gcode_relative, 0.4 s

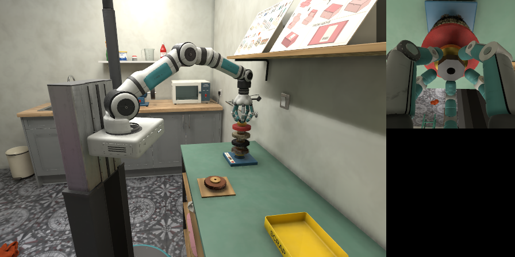R 562 479 1088, 1 0 -100, -56 -83 0, 46, tips 0 -31 146, 30 -10 146, 18 25 147, -18 25 146, -30 -9 146. Base. Camera 493 -767 1413, -17 94 -30, 98 18 0

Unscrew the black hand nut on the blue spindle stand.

G91 G1 X0.2 Y0.2 Z0.2 A-0.1 B0.1 C2.3 S37.0
M100 (thumb) 0.0 3.9 0.5
M100 (index) -3.8 1.0 0.0
M100 (middle) -2.9 -4.9 -1.0
M100 (ring) 1.8 -3.9 0.0
M100 (little) 3.5 0.9 -0.1
